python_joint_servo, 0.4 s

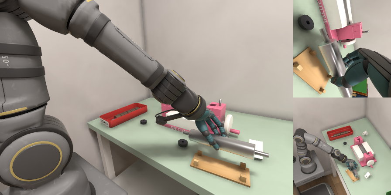R joints 13 -3 -21 136 -75 3 30, 385 -244 79, -2 -52 -85, 100 -3 -1, 29, tips 14 17 105, 17 59 105, 3 60 105. Torso joints 499. Base. Camera 21 -308 313, 74 62 -28, 62 -78 -8
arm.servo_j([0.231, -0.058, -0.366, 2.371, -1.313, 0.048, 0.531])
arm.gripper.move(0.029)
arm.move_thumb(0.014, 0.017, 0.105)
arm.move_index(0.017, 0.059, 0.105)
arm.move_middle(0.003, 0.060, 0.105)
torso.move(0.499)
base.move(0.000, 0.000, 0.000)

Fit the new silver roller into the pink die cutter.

arm.servo_j([0.093, -0.199, -0.143, 2.203, -1.259, 0.525, 0.719])
arm.gripper.move(0.014)
arm.move_thumb(0.015, 0.043, 0.096)
arm.move_index(0.017, 0.042, 0.100)
arm.move_middle(0.003, 0.050, 0.102)
